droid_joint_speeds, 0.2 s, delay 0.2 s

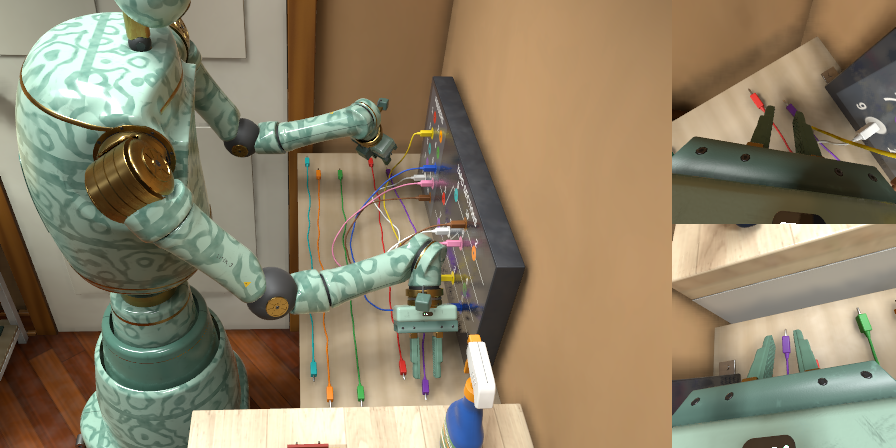R joints 43 6 -18 65 21 -135 -33, 546 -348 47, -3 -69 -72, -100 5 -1, 27. L joints 32 7 -12 89 19 -114 -96, 571 307 64, 37 43 -82, 67 -74 -8, 27. Torso joints 328. Base. Camera 257 -1037 1026, 11 74 -66, 99 -12 4

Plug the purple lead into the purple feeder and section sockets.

[0.00, 0.00, 0.00, 0.00, 0.00, 0.00, 0.00, 0.76, 0.18, -0.21, -0.05, -0.59, -0.61, 0.09, 0.85, 0.75, 0.000, 0.000, 0.000, 0.00]
